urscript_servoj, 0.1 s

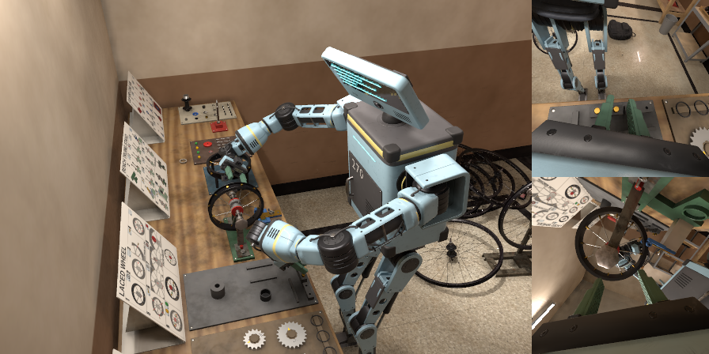R joints 76 53 -97 60 4 83 23, 488 -286 169, 1 100 0, -78 1 -62, 60. L joints 87 19 -105 77 114 -104 43, 348 140 72, -68 21 -70, 28 96 1, 23. Torso joints 515. Base. Camera 711 1093 1166, -20 -79 -58, -97 25 -1
servoj([1.3307, 0.9270, -1.6923, 1.0471, 0.0782, 1.4487, 0.4082]) # right
rq_move(116) # right
servoj([1.5146, 0.3336, -1.8243, 1.3491, 1.9815, -1.8127, 0.7463]) # left
rq_move(201) # left
set_torso([0.515])
set_base([0.000, 0.000, 0.0000])

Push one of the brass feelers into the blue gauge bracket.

servoj([1.4910, 0.3245, -1.8284, 1.3221, 1.9660, -1.7989, 0.7352]) # left
